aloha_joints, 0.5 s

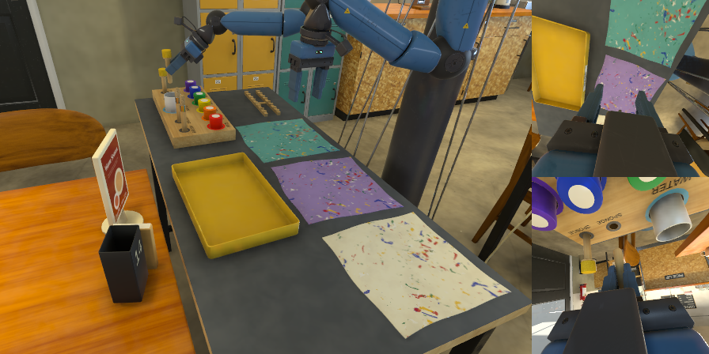R joints 16 14 74 16 -43 159, 667 -342 145, 74 -2 -67, 3 100 0, 14. L joints -16 -10 128 1 -115 -58, 352 132 214, 4 -3 -100, -96 -26 -3, 60. Torso joints 802. Base. Camera 663 914 509, -23 -81 -54, -97 24 5
[-0.287, -0.169, 2.226, 0.017, -2.012, -1.013, 0.64, 0.280, 0.243, 1.298, 0.272, -0.745, 2.769, 0.15, 0.802, 0.000, 0.000, 0.000]

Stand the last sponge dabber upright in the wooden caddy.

[-0.287, -0.168, 2.224, 0.017, -2.012, -1.013, 0.64, 0.277, 0.310, 1.052, 0.344, -0.554, 2.682, 0.10, 0.802, 0.000, 0.000, 0.000]
